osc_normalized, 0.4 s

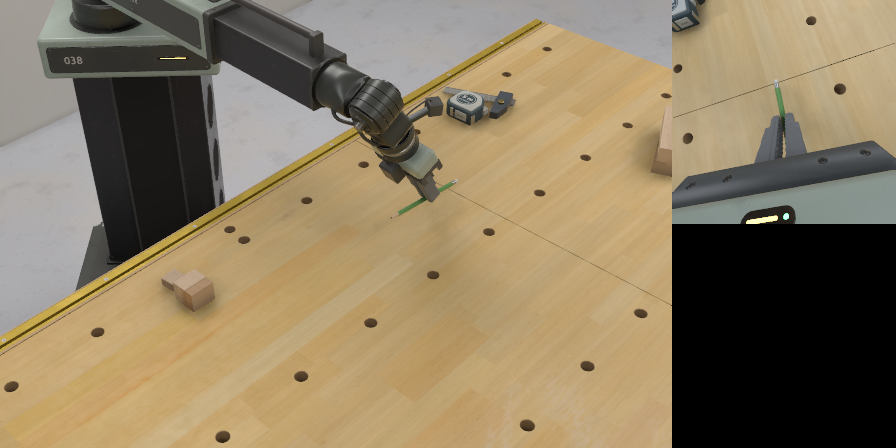R 512 603 53, -31 38 -87, 77 64 0, 7. Camera 1838 432 1058, -78 1 -63, 2 100 -1

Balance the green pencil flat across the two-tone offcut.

[0.114, -0.221, 0.008, 0.021, 0.013, -0.220, 1.00]
